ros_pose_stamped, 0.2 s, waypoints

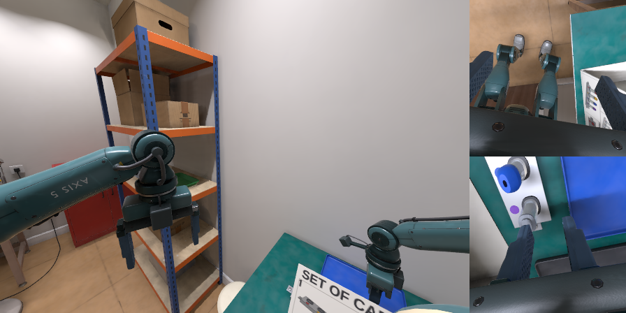R 225 -556 129, -3 -1 -100, 36 -93 0, 32. L 414 -43 372, 0 0 -100, 0 -100 0, 110. Base. Camera 112 -43 632, 86 -45 -24, -47 -88 0
right_pose: {position: {x: 0.2254, y: -0.5559, z: 0.1286}, orientation: {x: 0.983, y: 0.184, z: -0.018, w: 0.004}}
right_gripper: {position: 0.0322}
left_pose: {position: {x: 0.4144, y: -0.0431, z: 0.3719}, orientation: {x: 1.000, y: 0.001, z: 0.000, w: 0.000}}
left_gripper: {position: 0.1100}
base: {forward: 0.0000, left: 0.0000, turn_left: 0.000}

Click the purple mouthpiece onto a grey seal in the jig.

right_pose: {position: {x: 0.1928, y: -0.5965, z: 0.1200}, orientation: {x: 0.983, y: 0.180, z: -0.029, w: 0.006}}
left_pose: {position: {x: 0.4146, y: -0.0433, z: 0.3717}, orientation: {x: 1.000, y: 0.000, z: 0.000, w: 0.000}}
